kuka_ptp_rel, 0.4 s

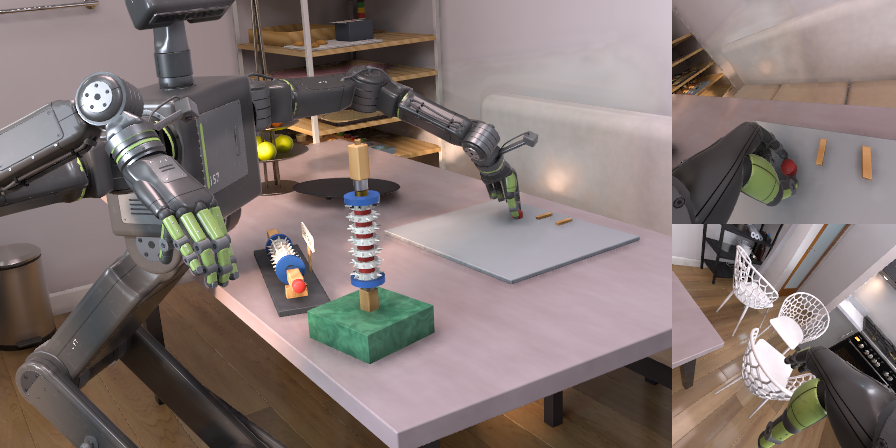R joints 92 111 -63 129 -95 84 -142, 299 -462 267, 0 0 -100, 94 -35 0, 96, tips 15 -12 123, 21 106 124, 4 106 125, -13 107 122, -28 104 102. L joints 88 62 -111 77 53 -72 127, 528 555 28, 25 1 -97, 7 -100 0, 17, tips 15 -25 124, 15 -69 125, 6 -44 75, -10 -40 66, -21 -39 59. Torso joints 331. Base. Camera 816 -1284 604, -35 89 -30, 93 35 -8

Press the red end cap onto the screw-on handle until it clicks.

L: PTP_REL {A1 -0.27, A2 -0.23, A3 0.01, A4 -0.30, A5 -0.02, A6 0.21, A7 0.11}
L: GRIP(7.3)
L: SET_thumb({thumb_x -0.4, thumb_y -4.2, thumb_z 0.0})
L: SET_index({index_x -0.2, index_y 4.4, index_z 0.1})
